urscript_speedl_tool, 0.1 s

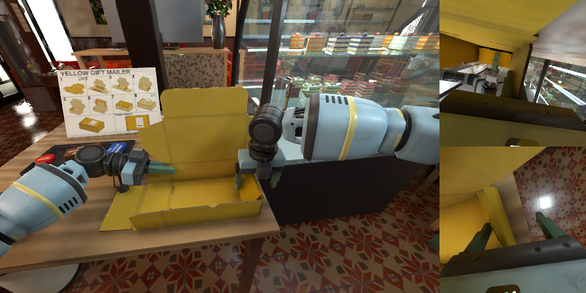R 107 373 354, 2 99 11, 100 -2 6, 94. L -149 349 392, 96 24 12, -11 -3 99, 2. Base. Camera 408, 0 56 83, 100 0 0

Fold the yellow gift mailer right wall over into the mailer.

speedl(in_tool([-0.004, -0.064, -0.008, -0.27, 0.97, -0.16]), a=5) # right
rq_move(97) # right
speedl(in_tool([0.000, 0.000, 0.000, 0.00, 0.00, 0.00]), a=5) # left
rq_move(255) # left
set_base([0.000, 0.000, 0.00])
